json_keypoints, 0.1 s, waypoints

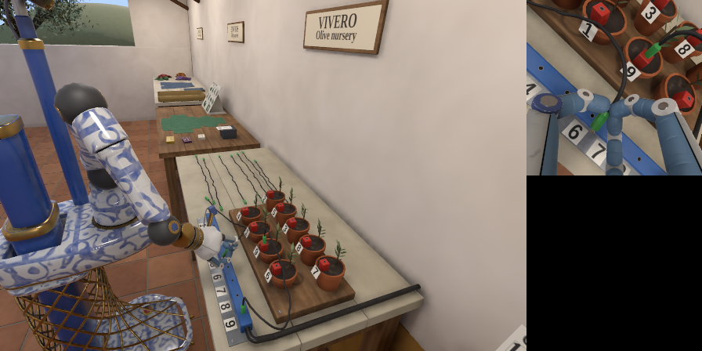R 361 -322 106, 73 18 -66, 22 -98 -2, 2, tips 0 -14 132, 1 2 132, -9 6 131. Base. Camera 143 -928 680, 41 79 -45, 89 -45 3
{"arm": {"points": [273.3, -343.7, 185.6, 358.3, -311.4, 106.5, 363.1, -332.8, 106.1], "thumb": [0.0, -14.1, 132.4], "index": [1.0, 1.9, 132.3], "middle": [-9.1, 5.7, 131.2]}, "base": [0.0, 0.0, 0.000]}

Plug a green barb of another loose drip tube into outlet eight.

{"arm": {"points": [272.4, -439.6, 153.6, 374.4, -423.5, 91.6, 375.3, -443.5, 91.2], "thumb": [0.0, -2.0, 124.4], "index": [-14.5, -8.2, 117.8], "middle": [3.6, -2.2, 120.6]}, "base": [-0.1, -0.2, -0.001]}
